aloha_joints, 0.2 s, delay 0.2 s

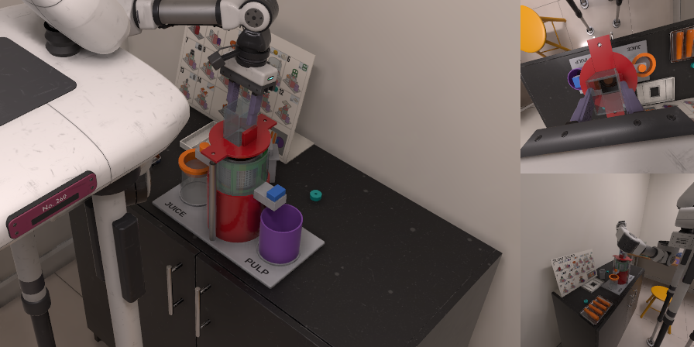R joints -65 106 67 121 54 105 116, 568 -2 323, -18 0 -98, 0 100 0, 46. Torso joints 670. Base. Camera -380 -844 1267, 58 48 -66, 67 -74 5
[-1.129, 1.854, 1.169, 2.116, 0.951, 1.825, 2.022, 0.42, 0.670, 0.000, 0.000, 0.000]

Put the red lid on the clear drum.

[-1.130, 1.831, 1.197, 2.141, 0.982, 1.805, 2.017, 0.35, 0.670, 0.000, 0.000, 0.000]
